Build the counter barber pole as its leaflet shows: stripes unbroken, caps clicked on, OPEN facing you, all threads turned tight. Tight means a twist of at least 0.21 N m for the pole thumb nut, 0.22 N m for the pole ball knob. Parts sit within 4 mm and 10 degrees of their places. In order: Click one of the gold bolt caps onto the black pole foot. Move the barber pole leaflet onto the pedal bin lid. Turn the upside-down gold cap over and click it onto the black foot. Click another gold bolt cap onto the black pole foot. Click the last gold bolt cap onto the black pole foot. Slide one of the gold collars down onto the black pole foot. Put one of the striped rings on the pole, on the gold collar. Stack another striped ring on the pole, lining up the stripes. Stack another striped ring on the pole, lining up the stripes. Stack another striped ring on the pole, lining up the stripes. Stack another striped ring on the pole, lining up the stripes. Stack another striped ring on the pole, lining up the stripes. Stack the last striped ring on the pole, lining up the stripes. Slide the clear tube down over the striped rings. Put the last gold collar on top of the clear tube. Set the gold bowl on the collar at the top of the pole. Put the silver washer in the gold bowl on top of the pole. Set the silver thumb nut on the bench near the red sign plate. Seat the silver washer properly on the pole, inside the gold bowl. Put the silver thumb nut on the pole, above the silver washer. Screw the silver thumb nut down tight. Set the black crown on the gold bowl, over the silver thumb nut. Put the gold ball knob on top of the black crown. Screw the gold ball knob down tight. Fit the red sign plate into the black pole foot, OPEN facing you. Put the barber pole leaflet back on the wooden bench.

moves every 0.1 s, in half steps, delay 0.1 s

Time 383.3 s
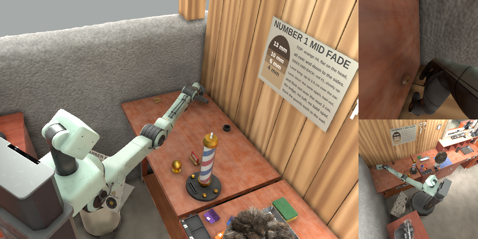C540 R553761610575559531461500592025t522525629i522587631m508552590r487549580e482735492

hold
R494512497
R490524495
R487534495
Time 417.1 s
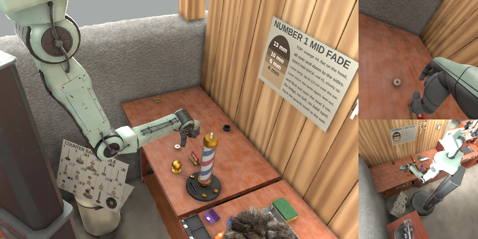C540 R524745499505600499537499593021t522529628i522585630m508552590r487548580e447674419

R523392448491470473500t500502500i500496500
R525390447493470471500
R525390447494470473500t500499500i500500501
R523392446495470474500t500501500i500498500m500500499r500500499
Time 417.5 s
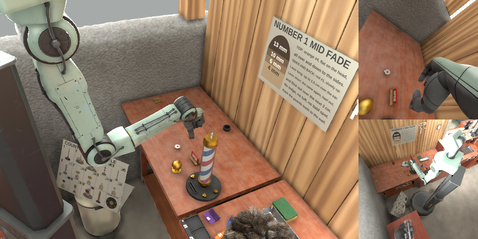C540 R530718486530595497513499599016t522531628i523581630m508552590r487548580e441676413

R525394444495470474500t500500501i500499500m499500500r499500500
R525396441497470473500t500500501r499500500
R526396437500470470500t500501500m500500501r500500501
R528400433503470468500
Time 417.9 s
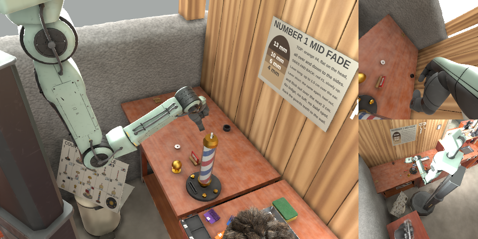C540 R535697475547588504492499600015t522531629i523580630m507552589r486548579e442676411

R531414428504470466500
R531444422507474466500
R529474426508480468500
R522504441505486473500
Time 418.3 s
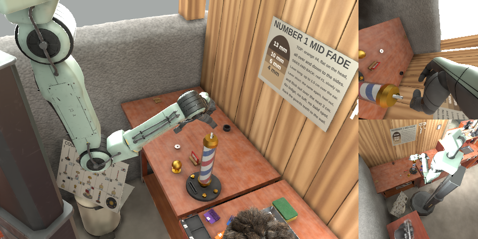C540 R542681459565573520472499596014t522533629i523580630m508552590r487548580e443676408

R516522461505490482500
R508528482
R503524494
R500514500
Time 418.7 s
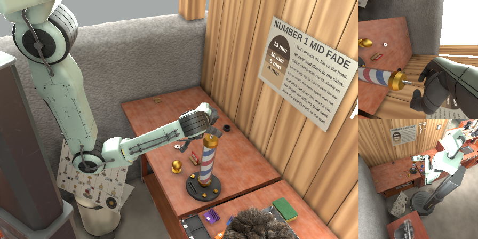C540 R545685452572564527465499594014t522533629i523580630m508552590r487548580e439676406

R499504501499500499500
hold
R500500500
hold
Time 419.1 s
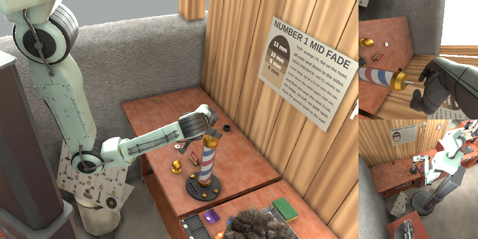C540 R545685453572564527465500594014t522533629i523580630m508552590r487548580e438677406

hold
hold
R501500499
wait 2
R499514501
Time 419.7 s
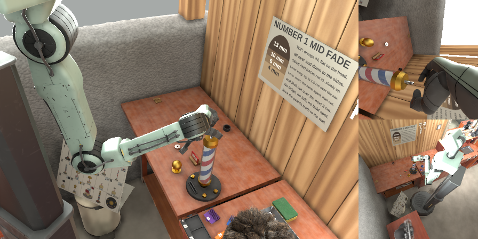C540 R545685452572564527465500594014t522533629i523580630m508552590r487548580e438676406

R500528503
R497532503500502500500
R497528503
R499524501
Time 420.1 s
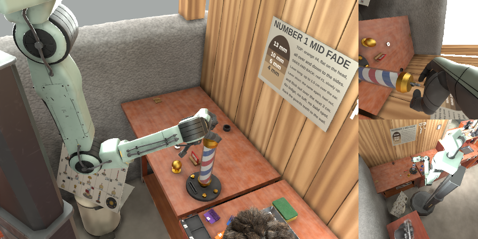C540 R545692453572564526466500594014t522533629i523580630m508552590r487548580e436677406

R500518500
hold
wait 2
Rt500503500i500497500
Rt500505500i501495500
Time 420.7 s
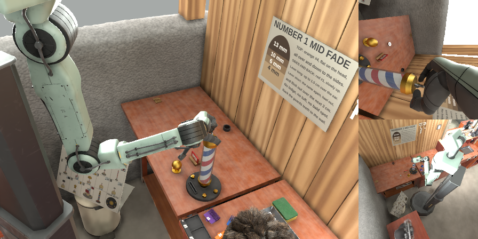C540 R545694453572564526466500594014t522533629i523580630m508553589r487548580e435677406

hold
Ri501495500
Ri500495500
Rt500501500i500495500
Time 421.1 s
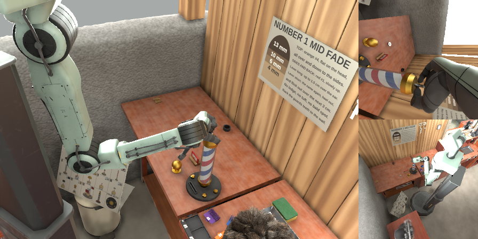C540 R545694453572564526466500594006t522537629i524574630m508553589r487548580e435677405

Rt500502500i500495500
Rt500503500i501495500
Rt500499500i500499500
Rt500502498i500498498m500500499r500500498
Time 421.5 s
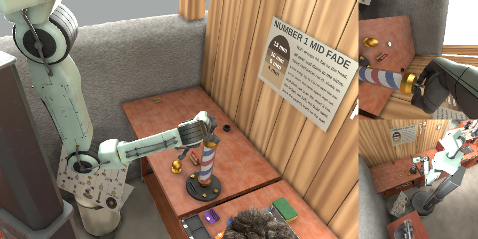C540 R545694453572564526466500594003t522539629i524569631m508553590r487548580e435677405

Rt501504497i501497497m500500496r500500496
Rt501504498
R499502499t500504499i500497499m500500496r500500496
R499502499i500498500m500500496r500500497
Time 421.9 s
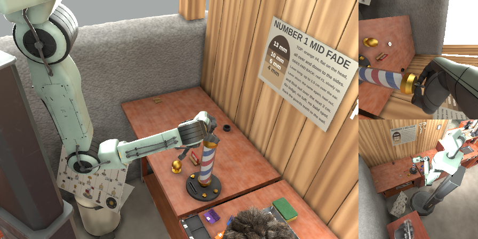C540 R545694453572564526466500594000t523540627i525566629m508553586r487549577e435677406

R500498500i500498500m500500496r500500497
R501494501t501503499i500498500m500500496r500501497
Rm500500496r500501497
Rt500504499i500497499m500500497r500501497
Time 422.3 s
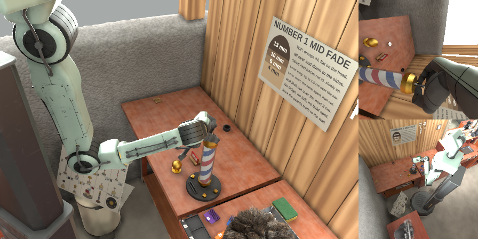C540 R545694453572564526466500594000t523542628i525565629m508553581r486549572e435677406

R500500500m500500497r500501497
Rt500504499m500501497r500501497
Rt500502500i500498500r500501498
Ri500499500m501500500r500501500
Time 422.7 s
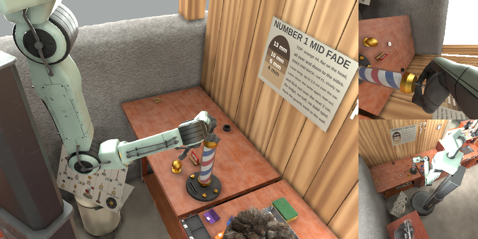C540 R546694453572564526466500594000t522543628i525564629m508554577r486550569e435677406

Rt500501500m500499501r500500501
Rt500500499i500500499r500499501
Rt500499499i500501499
Rt500499499i500502499m500500501
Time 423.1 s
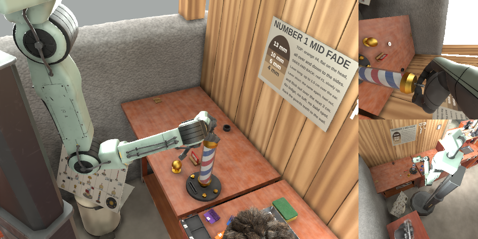C540 R546694453572564526466500594000t522542628i525565630m508553577r486550569e435677406

Rt500498500i500502500
Rt500496500i499504500
Rt501494501i499508501m500499504r500499504
Rt500496501i499507501m500500507r500499507
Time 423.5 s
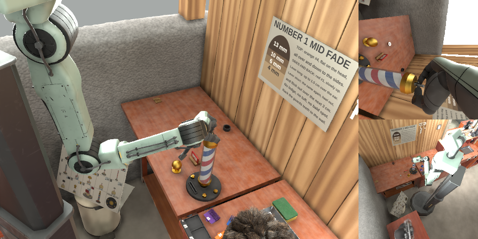C540 R545694453572564526466500594003t522538628i525568629m508553578r486550569e435677406

Rt500499501i499505501m500500507r500499507
R500498500t500499500i499504500m500500506r500499506
R500492500t500497500i499506500m500499504
R500484500m500500503r500500502
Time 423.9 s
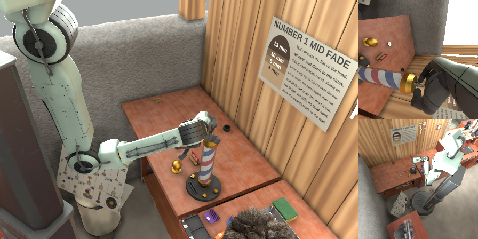C540 R545693453572564526466500594009t522536629i524575630m508553586r487548577e435677406

R500480500r500500501
R500478500
R500472500499502501500
R500468500498504507500
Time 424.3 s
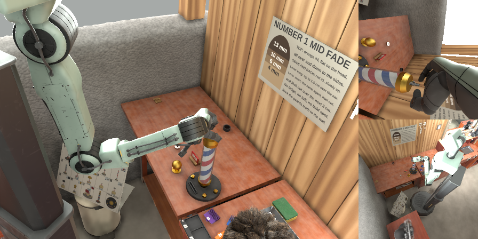C540 R545689453572564526466500594014t522533629i523580630m508553589r487548579e436677406

R503478503494512520500
R506490503492522532500
R508496503491530544500
R510498502491534549500
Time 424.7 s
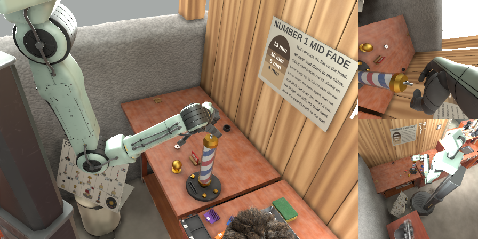C540 R545685453562577514478499598014t522533629i523580630m508553589r487548579e446675407

R510498502494534552500
R510500502497534549500
R510500499500530544500
R507500499502522534500
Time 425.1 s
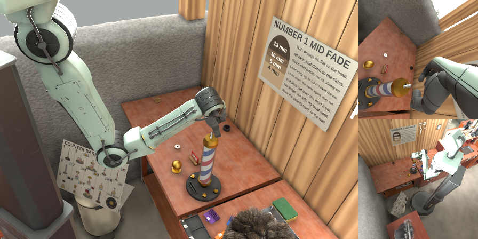C540 R546686452534594499502500600014t522533629i523580630m508553589r487548579e458673410

R504498499502516523500
R501498499502510514500
R501500499
hold
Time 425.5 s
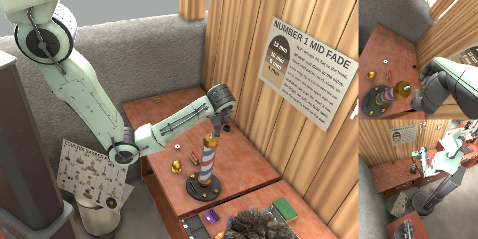C540 R547686452514599498515500599014t522533629i523580630m508553589r487548579e465670411

hold
R497500500500508500500t500501500
R497500500501518501500t500504500i500496500
R497500497503530503500t500505500i501493500
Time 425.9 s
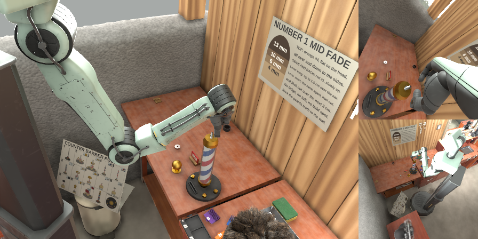C540 R547686452514599497517500598014t522533629i523580630m508553589r487548579e464670411

R494500497503542506500i501495500
R494500497503550506500i501495500
R494502497504554504500i500496500
R495502494506556503500t500501500
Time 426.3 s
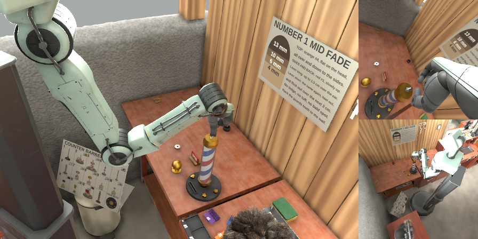C540 R545686451508600496551499586005t522538629i524573630m508553589r487548579e456673411

R493502493506558503500t500502500
R493500496506558503500t500504500
R493500496506558503500t500501499i500498499
R493502496507556502500t500501500i500500501
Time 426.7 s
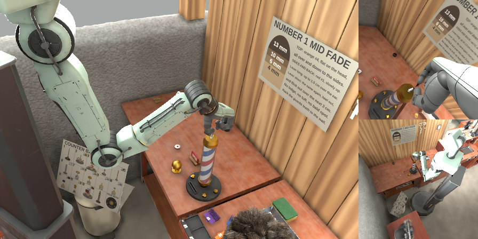C540 R544687450504600498580498560002t522540629i524571630m508553589r487548579e450675411

R495502494507556502500i500500501
R493502493507558502500t500503499i500498499m500500499r500500499
R492500494507558499500t500501500i500500499m500500501r500500501
R493500496506556497500i500501500r500500501
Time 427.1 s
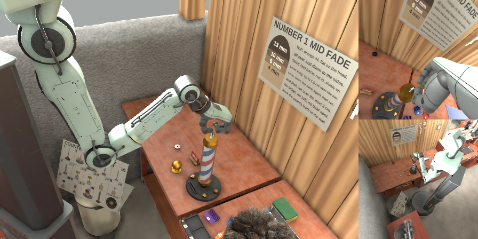C540 R543687449502600503599497514000t522542628i524569630m508553589r487548579e443676411

R493502496506556497500
R493502496504550499500
R494502497504542499500
R497500497504530499500
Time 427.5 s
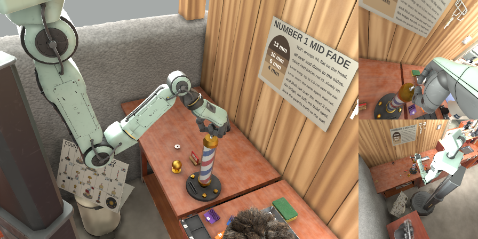C540 R541687448506600506597496474000t522542628i524571631m508553590r487548580e442676412

R499500499501518499500
hold
R499500501
hold
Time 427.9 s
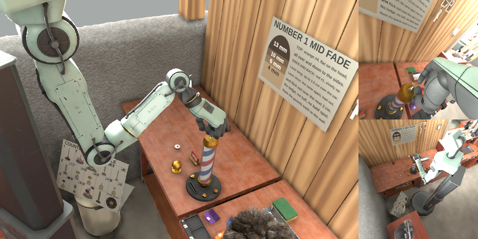C540 R541687447508599507593495463000t522542628i524571631m508553590r487548580e443676413

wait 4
R499500499
hold
hold
hold
R501506501500492500500
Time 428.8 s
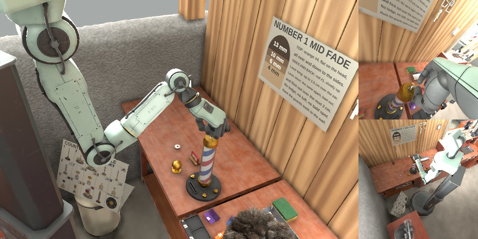C540 R541687447508599507593495463000t522542628i524571631m508553590r487548580e442676413

R501512501500482500500
R503516500501474501500
R503518500501470501500
R501522499500480500500
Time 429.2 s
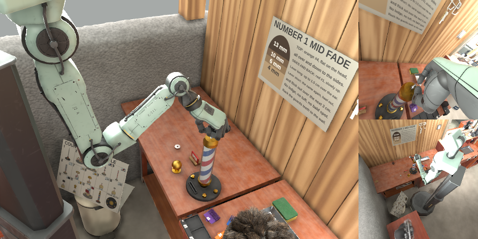C540 R541690448506600508597496478000t522542628i524571631m508553590r487548580e440676411

R500524500500492500500
R500522503
R500520503
R501512504
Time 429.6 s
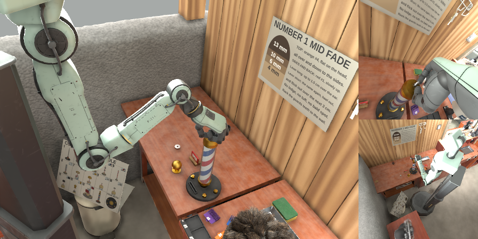C540 R541695448505600508599496484000t522542628i524571631m508553590r487548580e438676409

R501504507
R501500507
R501500507
R501500507
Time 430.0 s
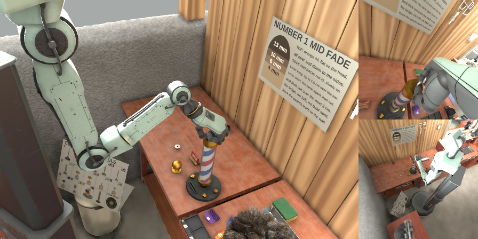C540 R542696449505600508599496484000t522542628i524571631m508553590r487548580e438676410

R501500507
R500500506
R501498504
R501492501
